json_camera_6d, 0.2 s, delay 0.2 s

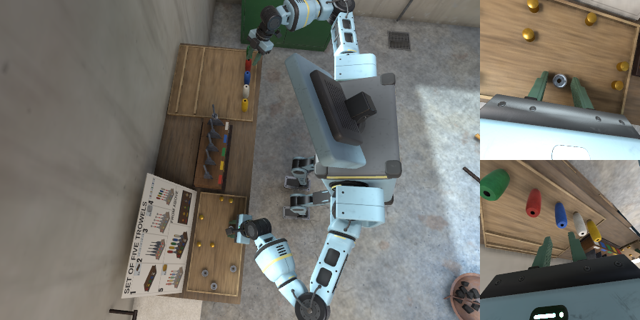R 55 -459 1310, -34 53 78, 64 73 -23, 32. L -37 296 1222, -51 21 83, 10 -95 30, 45. Base. Camera 1282, 2 -31 -95
{"right": {"position": [0.055, -0.459, 1.310], "rotation": [0.689, -0.423, 0.588, 0.642, 0.732, -0.226], "gripper": 0.032}, "left": {"position": [-0.037, 0.296, 1.222], "rotation": [-0.852, -0.242, -0.465, 0.104, -0.947, 0.304], "gripper": 0.045}, "base": [0.000, 0.000, 0.000]}

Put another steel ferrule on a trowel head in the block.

{"right": {"position": [0.055, -0.459, 1.310], "rotation": [0.689, -0.423, 0.588, 0.642, 0.732, -0.226], "gripper": 0.032}, "left": {"position": [-0.037, 0.296, 1.223], "rotation": [-0.852, -0.242, -0.465, 0.103, -0.947, 0.303], "gripper": 0.005}, "base": [0.000, 0.000, 0.000]}
